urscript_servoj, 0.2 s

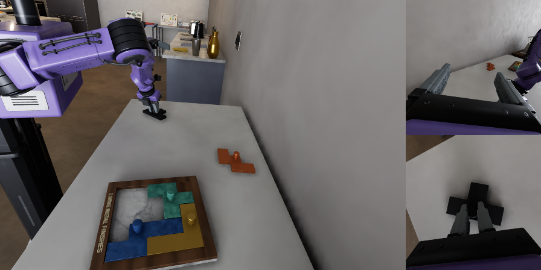R joints 109 6 58 105 70 40 35, 428 121 35, 23 41 -88, 87 -49 0, 21. L joints 138 111 48 128 -28 -39 121, 474 268 288, 63 -78 -7, -78 -61 -15, 94. Torso joints 746. Base. Camera 373 -857 482, 27 82 -51, 96 -26 9
servoj([1.9034, 0.1026, 1.0188, 1.8288, 1.2141, 0.7048, 0.6103]) # right
rq_move(199) # right
servoj([2.4093, 1.9386, 0.8343, 2.2352, -0.4891, -0.6735, 2.1182]) # left
rq_move(0) # left
set_torso([0.746])
set_base([0.000, 0.000, 0.0000])

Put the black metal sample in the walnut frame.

servoj([1.9369, 0.1237, 1.0419, 1.8466, 1.2597, 0.7260, 0.5702]) # right
rq_move(255) # right
servoj([2.4083, 1.9403, 0.8359, 2.2369, -0.4904, -0.6739, 2.1192]) # left
set_base([0.000, 0.000, -0.0002])
